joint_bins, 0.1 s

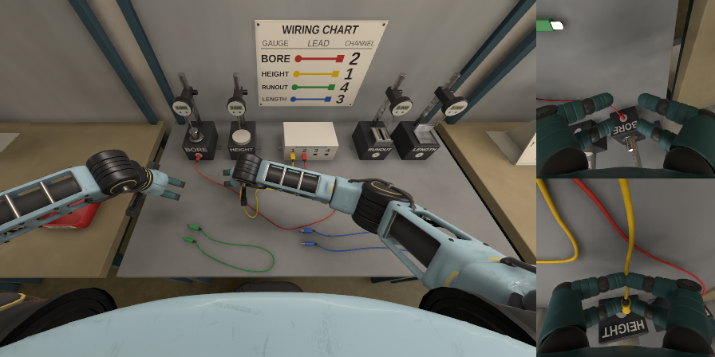R joints 50 5 -79 81 -151 70 162, 493 98 32, 42 21 -88, -11 98 18, 0, tips 19 -5 107, 19 5 107, -19 11 108, -19 -11 108. L joints 21 80 -41 132 -133 70 127, 422 312 111, 40 7 -91, 26 95 19, 26, tips 19 21 109, 19 -21 109, -19 -21 109, -19 21 109. Torso joints 792. Base. Head 0 57. Camera 123 2 619, 54 0 -84, 0 -100 0

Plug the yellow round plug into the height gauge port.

128 124 129 118 128 124 127 0 128 128 128 128 128 128 128 128 128 128 128 128 128 128 128 128 128 128 128 59 128 128 128 128 128 128 128 128 128 128 128 128 128 128 128 128 128 128
